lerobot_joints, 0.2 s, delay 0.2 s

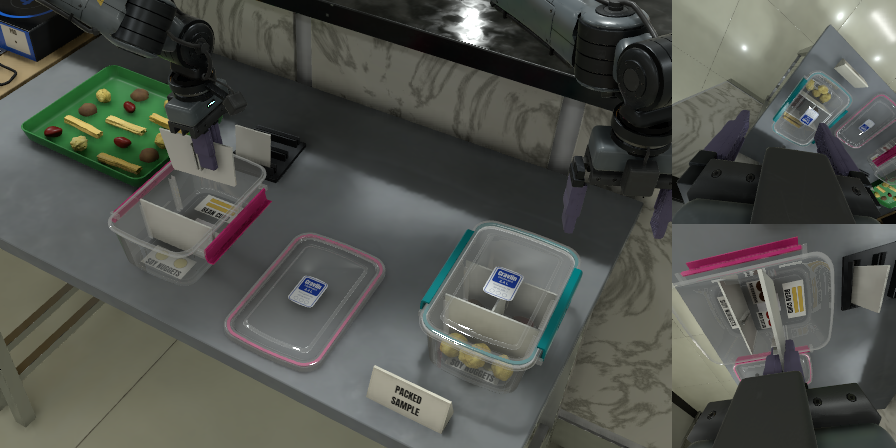R joints 43 30 -114 102 -37 -47 -102, 189 -91 949, 4 11 -99, -91 41 1, 6. L joints 10 5 27 90 1 -101 -28, 446 457 1100, 0 0 -100, 0 -100 0, 94. Torso joints 753. Base. Camera 1199 186 1778, -73 -6 -69, -8 100 1
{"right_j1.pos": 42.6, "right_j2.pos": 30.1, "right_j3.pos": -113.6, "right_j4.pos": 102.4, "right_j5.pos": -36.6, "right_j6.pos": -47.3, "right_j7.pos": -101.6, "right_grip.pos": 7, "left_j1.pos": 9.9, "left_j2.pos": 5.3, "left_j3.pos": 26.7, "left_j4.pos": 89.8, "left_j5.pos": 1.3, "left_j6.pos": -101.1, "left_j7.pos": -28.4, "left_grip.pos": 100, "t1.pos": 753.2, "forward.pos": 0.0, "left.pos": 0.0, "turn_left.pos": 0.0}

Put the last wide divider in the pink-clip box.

{"right_j1.pos": 42.8, "right_j2.pos": 32.0, "right_j3.pos": -117.7, "right_j4.pos": 102.1, "right_j5.pos": -25.2, "right_j6.pos": -45.6, "right_j7.pos": -108.8, "right_grip.pos": 0, "left_j1.pos": 9.9, "left_j2.pos": 5.3, "left_j3.pos": 26.6, "left_j4.pos": 89.8, "left_j5.pos": 1.3, "left_j6.pos": -101.1, "left_j7.pos": -28.4, "left_grip.pos": 100, "t1.pos": 753.2, "forward.pos": -0.1, "left.pos": 0.1, "turn_left.pos": 0.0}
